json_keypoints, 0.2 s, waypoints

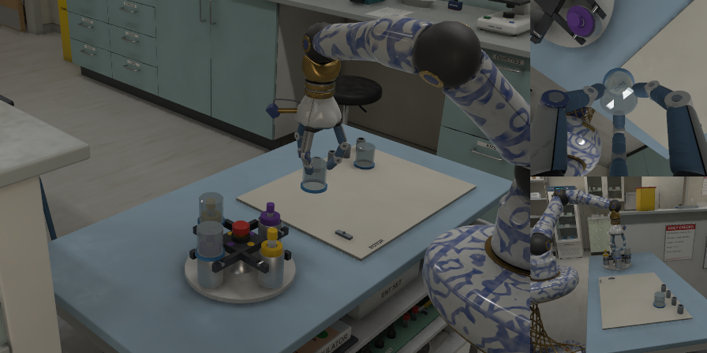R 473 133 185, 0 -1 -100, 29 -96 1, 40, tips 0 -28 145, 24 14 145, -25 15 145. Base. Camera -310 1124 764, 61 -66 -44, -72 -69 3
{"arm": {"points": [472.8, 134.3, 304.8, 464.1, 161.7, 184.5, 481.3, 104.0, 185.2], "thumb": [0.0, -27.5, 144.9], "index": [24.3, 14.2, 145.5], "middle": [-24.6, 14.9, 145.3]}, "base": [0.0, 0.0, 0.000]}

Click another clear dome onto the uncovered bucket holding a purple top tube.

{"arm": {"points": [488.8, 217.8, 314.8, 483.3, 239.6, 194.7, 494.2, 195.1, 194.9], "thumb": [0.0, 4.1, 126.7], "index": [-15.6, -10.0, 115.0], "middle": [14.5, -8.4, 115.1]}, "base": [0.0, -0.2, -0.001]}
